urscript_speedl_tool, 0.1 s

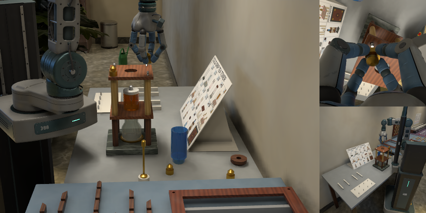R -40 380 1488, 0 100 0, -96 0 29, 21, tips 0 -20 156, 20 0 157, 0 20 157, -20 0 157. Base. Camera 1459, 0 35 94, 100 0 0

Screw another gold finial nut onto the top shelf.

speedl(in_tool([0.004, 0.004, -0.001, -0.03, 0.01, -1.97]), a=5)
rq_move(245)
set_thumb([0.000, 0.000, 0.000])
set_index([0.000, 0.000, 0.000])
set_middle([0.000, 0.000, 0.000])
set_ring([0.000, 0.000, 0.000])
set_base([0.000, 0.000, 0.00])
